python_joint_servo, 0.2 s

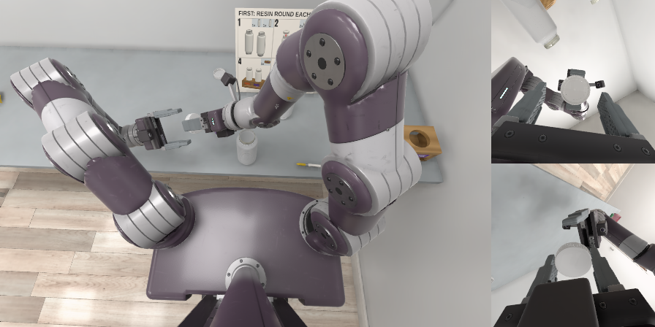R joints -35 19 8 134 125 45 62, 324 154 252, 17 83 -54, -64 51 58, 54. L joints 42 51 28 98 -128 -107 -41, 324 202 227, 6 -97 25, 71 22 67, 82. Torso joints 778. Base. Head 2 68. Camera -1 4 769, 37 1 -93, 3 -100 0
right.servo_j([-0.607, 0.336, 0.133, 2.347, 2.180, 0.793, 1.075])
right.gripper.move(0.054)
left.servo_j([0.736, 0.887, 0.485, 1.704, -2.235, -1.868, -0.716])
left.gripper.move(0.082)
torso.move(0.778)
base.move(0.000, 0.000, 0.000)
head.move(0.035, 1.185)

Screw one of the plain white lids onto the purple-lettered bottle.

right.servo_j([-0.558, 0.285, 0.114, 2.357, 2.184, 0.751, 1.070])
right.gripper.move(0.045)
left.servo_j([0.746, 0.890, 0.479, 1.606, -2.314, -1.856, -0.991])
left.gripper.move(0.086)
